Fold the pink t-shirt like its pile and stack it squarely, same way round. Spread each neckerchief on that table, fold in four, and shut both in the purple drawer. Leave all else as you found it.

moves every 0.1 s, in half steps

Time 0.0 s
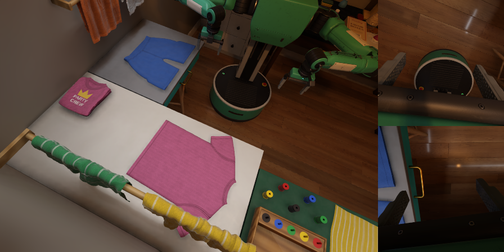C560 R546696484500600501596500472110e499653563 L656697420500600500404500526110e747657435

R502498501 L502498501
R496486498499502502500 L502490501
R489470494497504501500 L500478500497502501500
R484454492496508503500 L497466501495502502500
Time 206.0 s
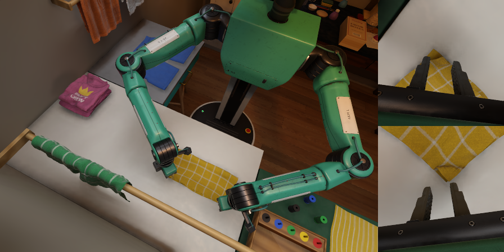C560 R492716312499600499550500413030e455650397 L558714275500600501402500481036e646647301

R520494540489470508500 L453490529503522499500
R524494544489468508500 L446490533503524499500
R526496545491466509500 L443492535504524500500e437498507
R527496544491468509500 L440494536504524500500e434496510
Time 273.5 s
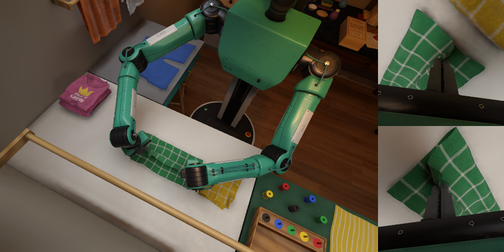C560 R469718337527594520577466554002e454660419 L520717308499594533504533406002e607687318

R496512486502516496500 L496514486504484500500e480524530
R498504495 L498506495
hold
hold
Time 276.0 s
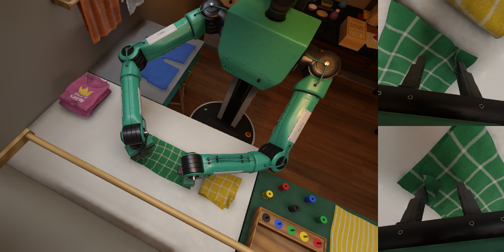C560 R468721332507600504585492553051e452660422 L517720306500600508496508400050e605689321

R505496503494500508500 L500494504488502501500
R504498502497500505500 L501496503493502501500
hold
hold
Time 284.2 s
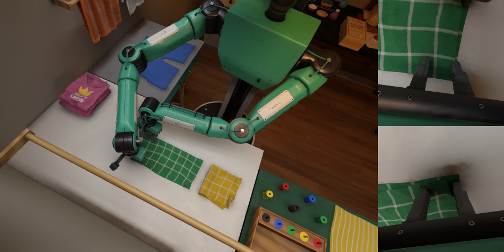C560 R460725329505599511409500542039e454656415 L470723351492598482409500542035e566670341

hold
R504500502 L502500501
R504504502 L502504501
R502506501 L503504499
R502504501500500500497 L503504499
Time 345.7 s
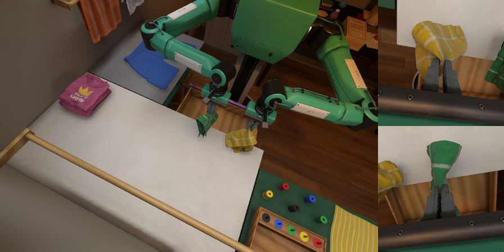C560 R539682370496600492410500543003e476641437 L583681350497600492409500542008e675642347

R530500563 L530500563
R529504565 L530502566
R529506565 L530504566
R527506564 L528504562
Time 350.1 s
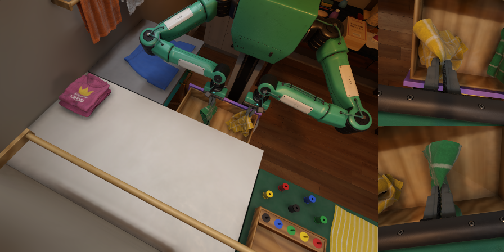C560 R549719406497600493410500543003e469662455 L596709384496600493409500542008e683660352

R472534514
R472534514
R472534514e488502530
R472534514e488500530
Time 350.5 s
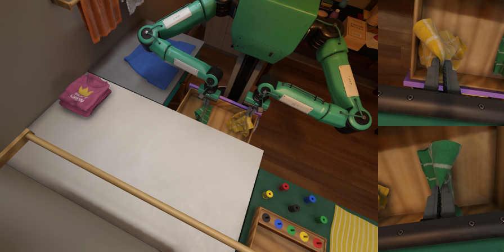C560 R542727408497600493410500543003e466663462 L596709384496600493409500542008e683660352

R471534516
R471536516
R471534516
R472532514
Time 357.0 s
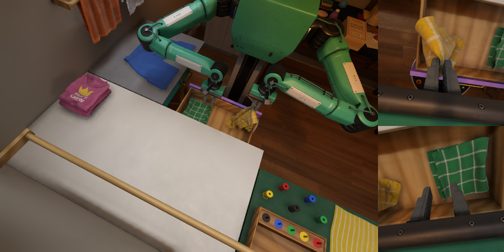C560 R545715405496600493409499542030e468658456 L597695384496600493409500542008e682652350

hold
hold
hold
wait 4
R499492502496504495520 L502486501498500499500
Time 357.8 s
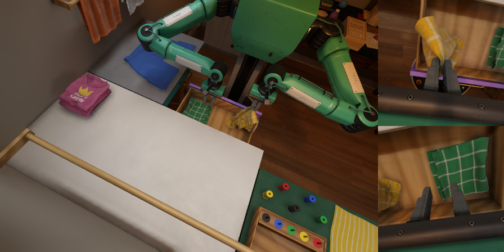C560 R545715405497600493409500542030e468658456 L597695383497600493409500542008e682652350

R498486499491506491500 L502474501
R496482500490506488500 L499468502497500501500
R495482497490508488500 L499466502497500501500
R495482497489508487500 L500462500497500501500
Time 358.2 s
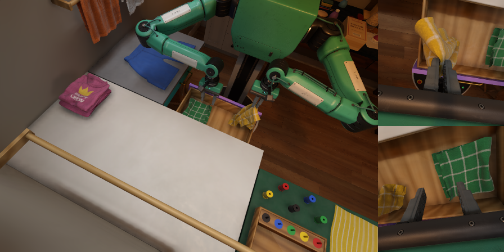C560 R544712404504599487412509546050e465657462 L597689383496600491409500542008e681649349

R497480496487508486500e483490536 L500460500495500502500
R496478498488508484500 L499458502494500503500e494458494
R495478497488510484500 L500456500494500503500e499440493
R495478497488510484500 L500454500494500503500e501446494
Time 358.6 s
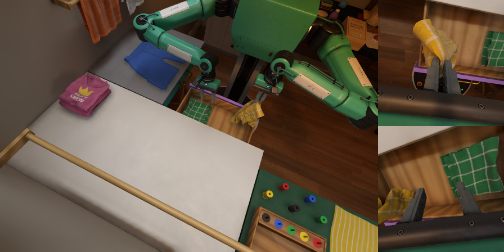C560 R543707403514596476418525551050e461656471 L596679383494599486409500542008e680640347

R496478495488510484500 L499452497492500502500e495460497
R494476494486510484500 L499448497491500504500e496450498
R494476494486510484500 L498446499490502506500e502434501
R495478497486510484500 L496444498487508507500e504442502
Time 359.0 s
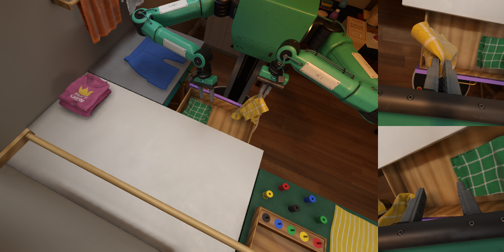C560 R541702402524591465426540554050e458655480 L596667382490597479410500543008e679628347

R496474495486510484500 L494438494484516509500
R496476495486510484500 L492436494482520513500
R496478495486510484500 L491436491480522512500
R494476494486508484500 L490442490480524512500
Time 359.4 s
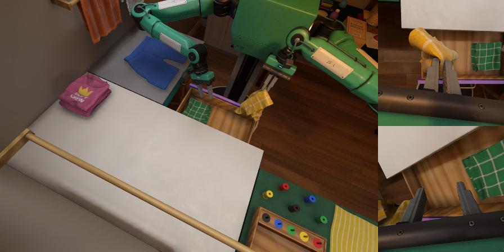C560 R540697400532583454436555554050e457654490 L594654381478592468418500557008e681619348

R494476494488508484500 L486446488482524513500
R494478494488510484500 L486458488484520512500
R495476493486510484500 L485468485487516511500
R497478494488510484500 L484478483490512510500
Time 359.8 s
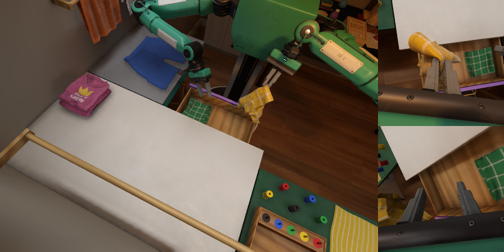C560 R538693399537574444447567553050e456653498 L590645377466586462427501568008e684616349

R496478495487510486500 L483482477491510509500
R496480495487508486500 L479484475491510509500
R494480494488508484500 L478484473491508509500
R495480493490508485500 L478486470492508507500
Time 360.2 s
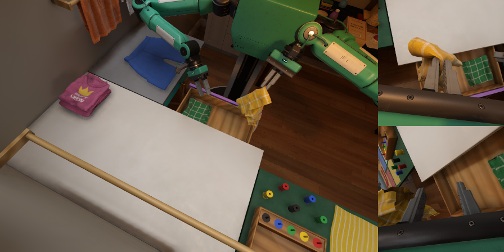C560 R536689397541564435459576550050e456652505 L585642371458581459431501573008e686618349

R496480495489508487500 L477488467494508508500
R497482496489508487500 L475492466494506506500
R497484496490508488500 L476492464494504506500e497522496
R496484495490506488500 L477494467494504506500
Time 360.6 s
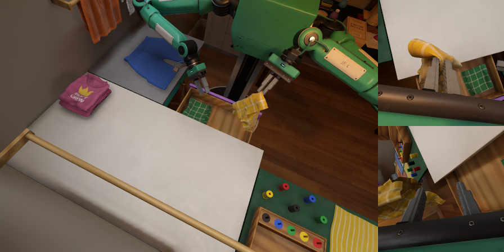C560 R536685396542556429468583546050e456652509 L580641364453578458434501575008e686621349

R498484495491506491500 L478496468497504505500
R497486496491506491500 L478496470497504505500
R499488497493504492500 L481496472
R498492499496502495500 L490496485
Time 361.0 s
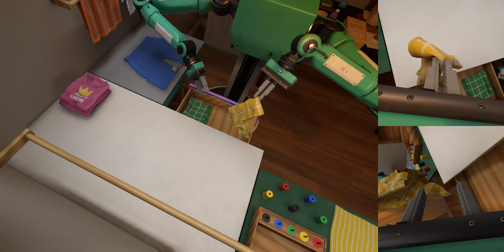C560 R535683395543548424476588542050e457652512 L575640357450576458436501577008e686623348

L499498497
L502498501499500502500
hold
hold
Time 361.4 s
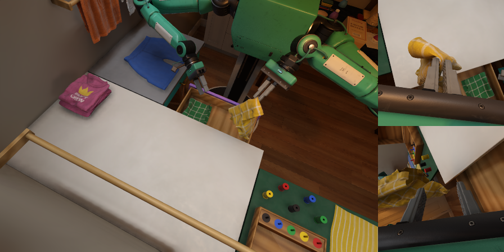C560 R534682395543548424477588542050e457652513 L575640357449575458436501577008e685624348

hold
L504500502
hold
hold
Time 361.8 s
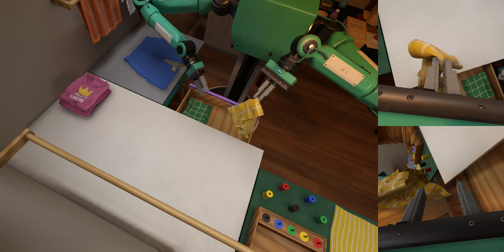C560 R534682395543548424477588542050e457652513 L575640357449575458436501577008e686624348

L504498502
hold
hold
hold
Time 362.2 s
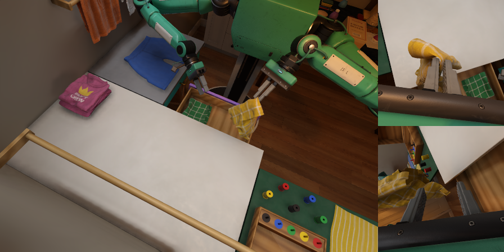C560 R534682395543548424477588542050e457652513 L575640357449575458436501577008e686624348

hold
hold
hold
hold
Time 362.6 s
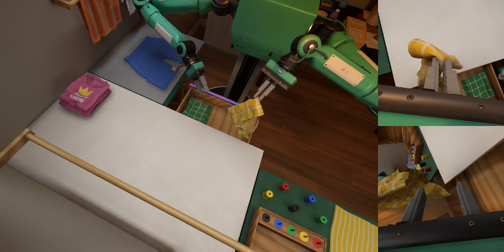C560 R534682395543548424477588542050e457652513 L575640357449575458436501577008e686624348

hold
hold
hold
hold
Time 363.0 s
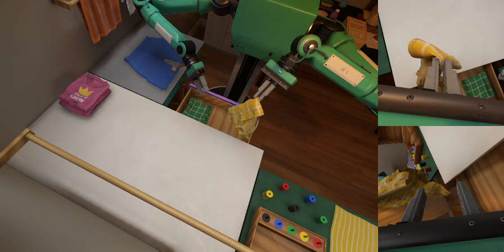C560 R534682395543548424477588542050e457652513 L575640357449575458436501577008e686624348

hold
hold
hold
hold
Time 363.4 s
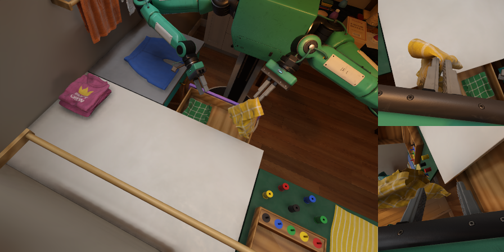C560 R534682395543548424477588542050e457652513 L575640357449575458436501577008e686624348

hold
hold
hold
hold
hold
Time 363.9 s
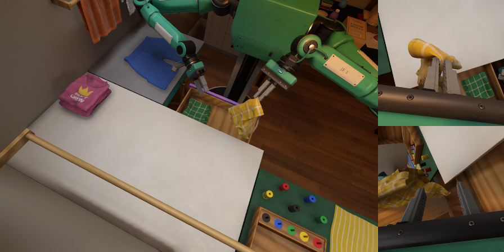C560 R534682395543548424477588542050e457652513 L575640357449575458436501577008e686624348

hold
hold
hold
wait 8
B504500500
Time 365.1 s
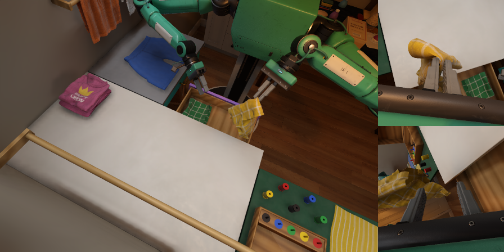C560 R534682395543548424477588542050e457652513 L575640357449575458436501577008e686624348

B513501500
B526502500
R501502494 B538503499
B546504499
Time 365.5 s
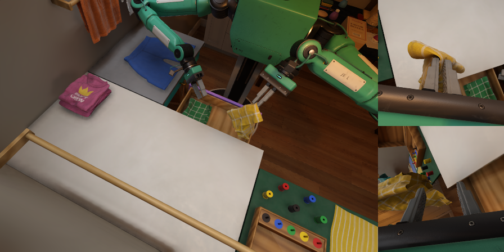C560 R531682386543548423477588541050e453652503 L571640348449575457436501577008e682624339

B551504499
B552504500
B550504500
B543504499
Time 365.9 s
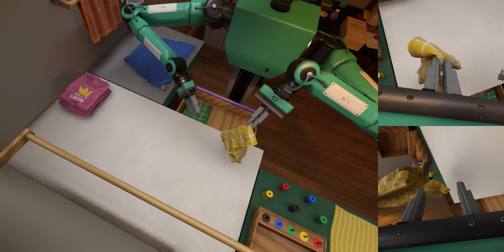C560 R523683364543548424477588542050e445652482 L563640326449575458436501577008e674624318

B535503499
B523502500
B510501500
hold
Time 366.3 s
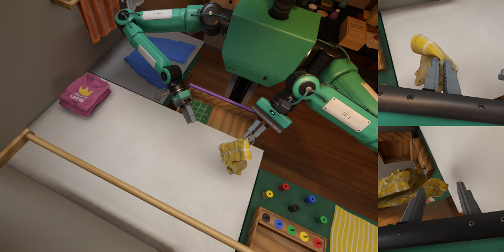C560 R519683354543548424477588542050e442652473 L559641315449575458437500577008e670623307

hold
hold
hold
hold
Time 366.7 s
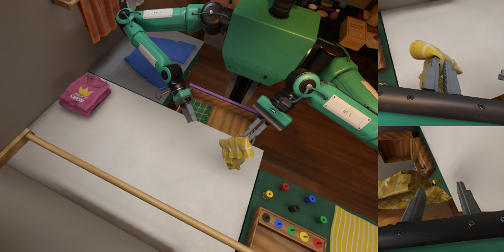C560 R519682355543548423477588542050e442652473 L559640316449575458437501577008e670624308

hold
hold
hold
hold
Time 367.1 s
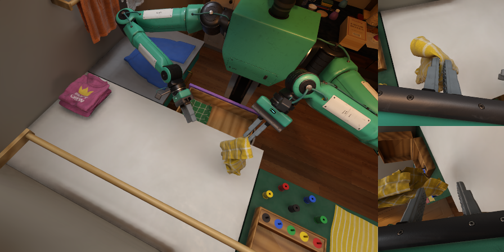C560 R519682355543548423477588542050e442652473 L559640316449575458437501577008e670624308

hold
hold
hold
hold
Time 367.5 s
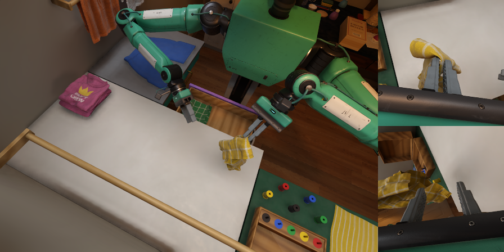C560 R519682355543548423477588542050e442652473 L559640316449575458437501577008e670624308

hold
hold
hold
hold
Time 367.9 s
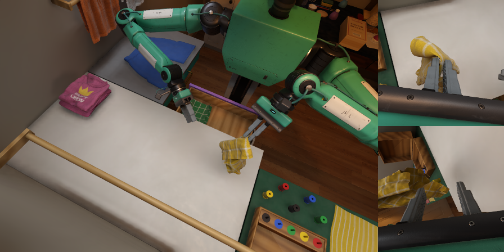C560 R519682355543548423477588542050e442652473 L559640316449575458437501577008e670624308

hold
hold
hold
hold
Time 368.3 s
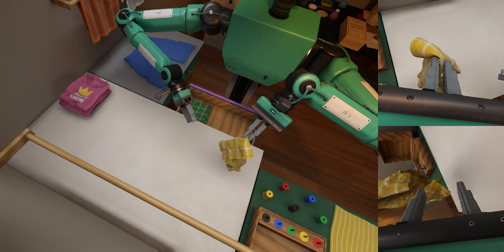C560 R519682355543548423477588542050e442652473 L559640316449575458437501577008e670624308

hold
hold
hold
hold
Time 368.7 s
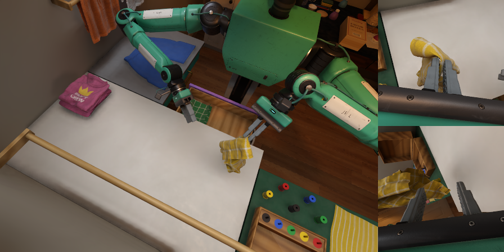C560 R519682355543548423477588542050e442652473 L559640316449575458437501577008e670624308

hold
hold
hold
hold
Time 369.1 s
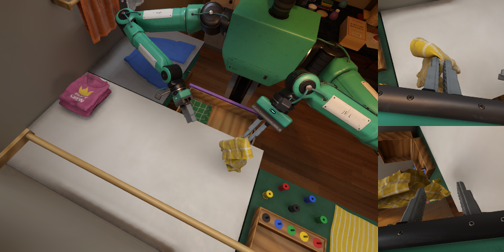C560 R519682355543548423477588542050e442652473 L559640316449575458437501577008e670624308

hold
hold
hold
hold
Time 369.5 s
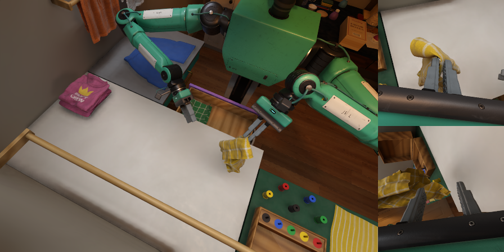C560 R519682355543548423477588542050e442652473 L559640316449575458437501577008e670624308

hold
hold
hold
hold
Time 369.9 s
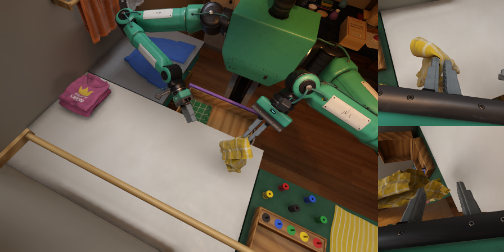C560 R519682355543548423477588542050e442652473 L559640316449575458437501577008e670624308

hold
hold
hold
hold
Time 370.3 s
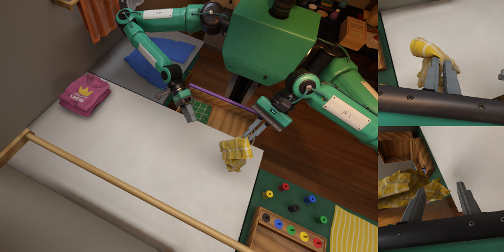C560 R519682355543548423477588542050e442652473 L559640316449575458437501577008e670624308

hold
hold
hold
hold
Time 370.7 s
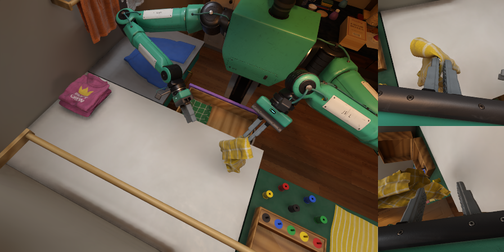C560 R519682355543548423477588542050e442652473 L559640316449575458437501577008e670624308

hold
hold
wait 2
L502504505503490499500
L499508511504482497500
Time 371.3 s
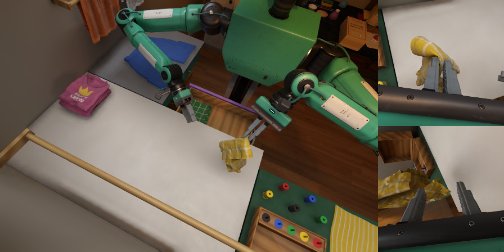C560 R519682355543548423477588542050e442652473 L559641317452576456433500574008e669623307

L497512514505478496500
L498514512505476496500
L496514512505474496500
L496516512505474496500
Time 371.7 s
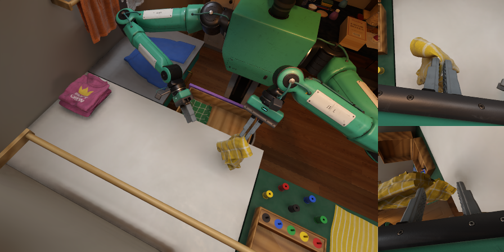C560 R519682355543548423477588542050e442652473 L558644319461579452422500563008e660622306

L495520513505474496500
L496522512506476497500
L494524511505478498500e463498501
L494526508504478497500e468488501
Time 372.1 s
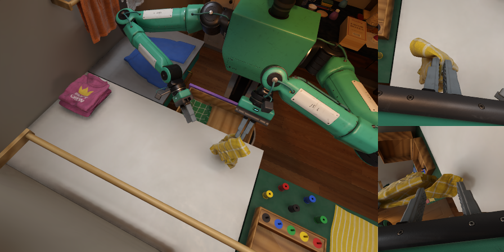C560 R519682355543548423477588542050e442652473 L556650321474582449411499545008e651622306

L494528508504480497500e471480503
L493532510504484497500e474490502
L492532507504488497500
L491534504503490499500
